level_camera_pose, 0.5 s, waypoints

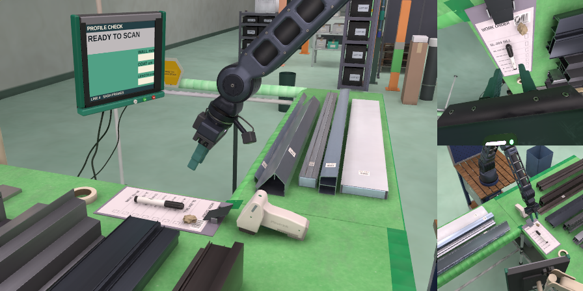R -51 381 891, -43 89 15, -32 0 -95, 34. Camera 526, 0 36 93, 100 0 0
R487595473457589515468500405034

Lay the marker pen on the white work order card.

done
